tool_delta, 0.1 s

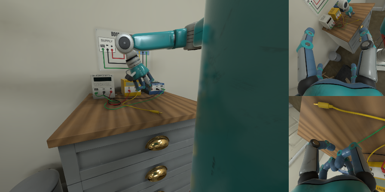R 19 78 448, 45 87 19, -39 -1 92, 16, tips 0 -14 111, 6 0 74, 0 15 111, -6 0 74. L -328 -272 -38, 20 55 81, 97 -23 -8, 126, tips 0 73 123, 73 0 123, 0 -73 123, -73 0 123. Base. Head -58 13. Camera 157, 0 23 97, 100 0 0

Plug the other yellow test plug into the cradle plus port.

R503470501514502527501t500500500i587500537m500501500r411500536 L500500500 E500500
